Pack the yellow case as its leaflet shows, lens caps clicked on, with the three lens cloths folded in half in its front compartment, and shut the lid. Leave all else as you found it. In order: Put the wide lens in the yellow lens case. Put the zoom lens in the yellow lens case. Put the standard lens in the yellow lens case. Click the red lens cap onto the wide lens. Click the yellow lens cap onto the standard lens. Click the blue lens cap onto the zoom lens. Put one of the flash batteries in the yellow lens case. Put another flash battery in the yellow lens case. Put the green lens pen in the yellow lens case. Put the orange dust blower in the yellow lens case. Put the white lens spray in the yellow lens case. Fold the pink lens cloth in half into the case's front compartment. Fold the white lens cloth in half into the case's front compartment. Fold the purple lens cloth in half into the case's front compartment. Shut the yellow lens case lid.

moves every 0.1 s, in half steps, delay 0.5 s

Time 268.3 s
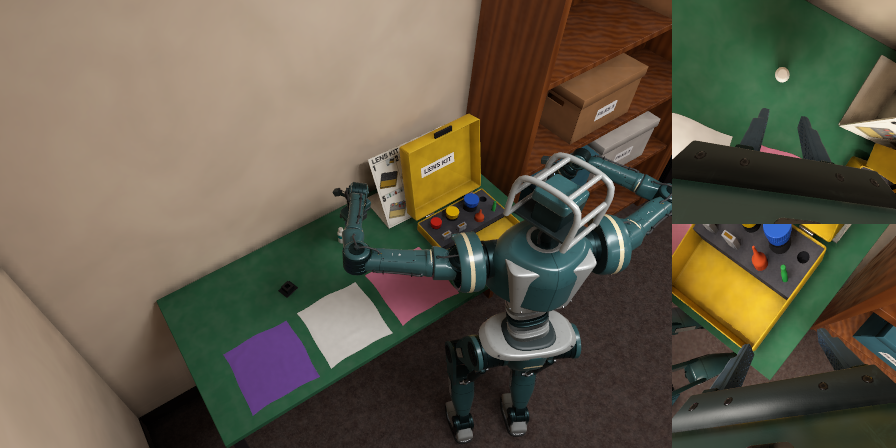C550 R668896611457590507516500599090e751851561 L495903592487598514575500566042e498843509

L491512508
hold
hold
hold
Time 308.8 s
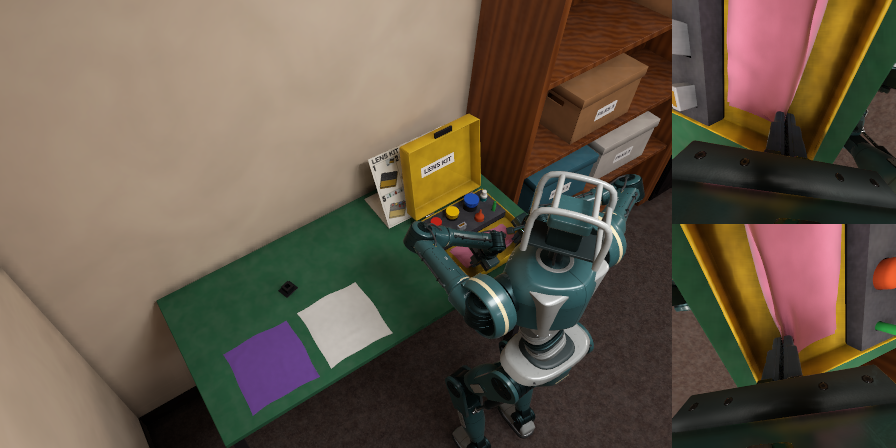C550 R648932586483595527451468581002e729859581 L607932560483594528549533419002e548848530

hold
hold
R500500500500500500518 L500500500500500500518
hold
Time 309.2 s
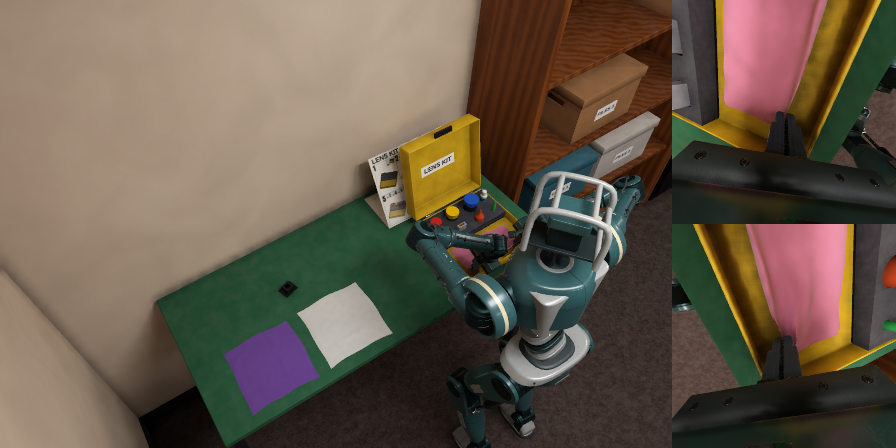C550 R649933584482594529451466580002e730859580 L607933559482594529549534420002e550848531

hold
hold
hold
hold
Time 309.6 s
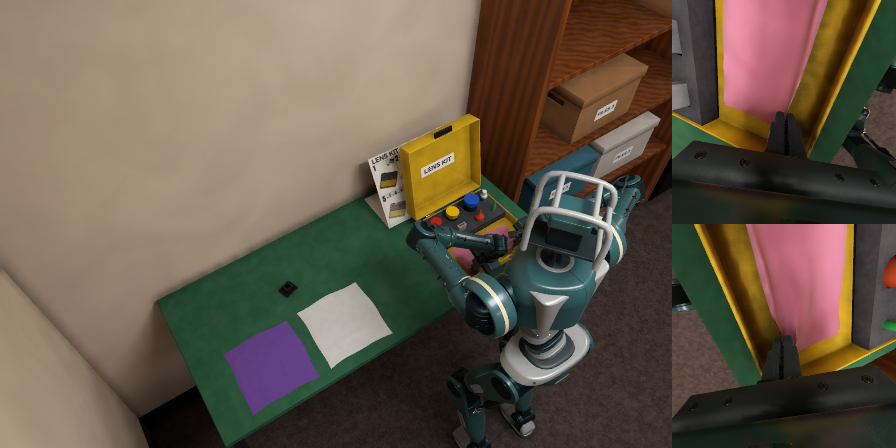C550 R649933584482594529451466580002e730859580 L607933559482594529549534420002e550848531

R498498499 L500498500
R500496500 L500496500
R501492498 L503492499
R501488496500500500503 L503488497502500501503
R501484496 L503484497
R503480497 L503480497501500498503
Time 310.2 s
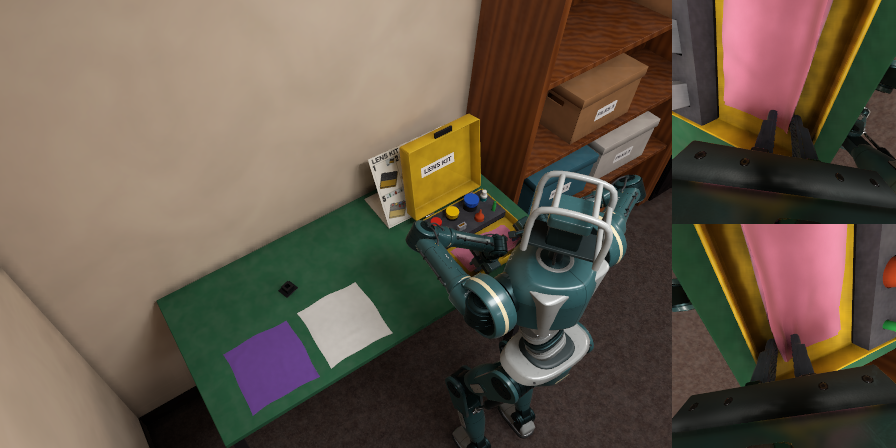C550 R649933584482594529451466580020e730859580 L607933559482594529549534420020e550848531

R503474497498500499500 L501474496497500497500
R501468496497500497508 L501468498496500499507
R497460501493500496500 L499460502493500496500
R494454506489500494509 L497454508490500492509
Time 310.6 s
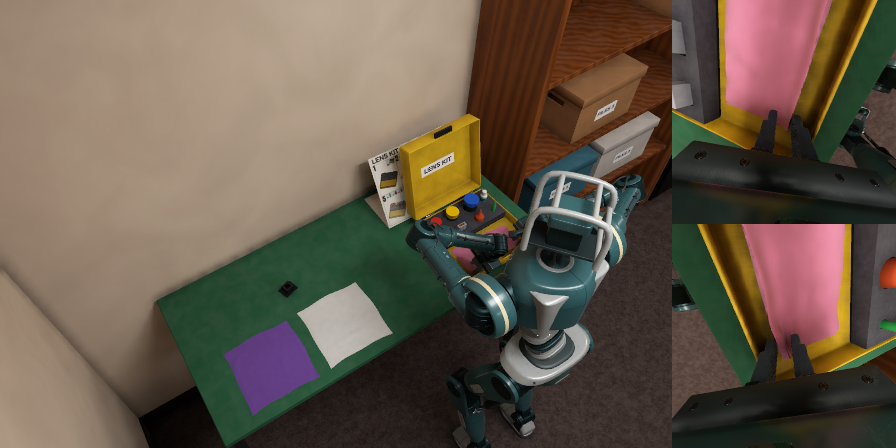C550 R649932584482594529451466580023e730858580 L608931559482594529549535420022e550847531

R491450514486500491500 L492450512486500491500
R490448518484500491510 L488448517482500490510
R489448520484500491500 L489448520482500490500
R490454518484500491500 L492454516486500491500
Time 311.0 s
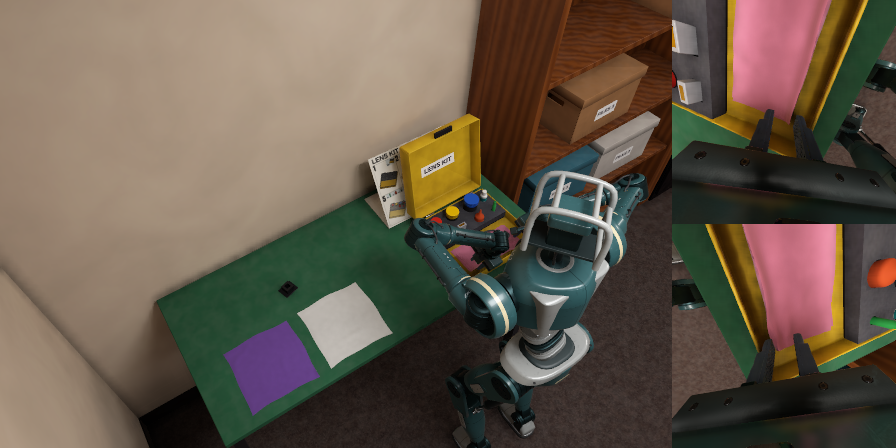C550 R650926583483594528451467581031e731856580 L608926558483594528549533419032e549844530

R492468510490500492500 L494468511489500494500
R496482505495500496500 L496482505495500496500
hold
R499498502 L500498500500500500500
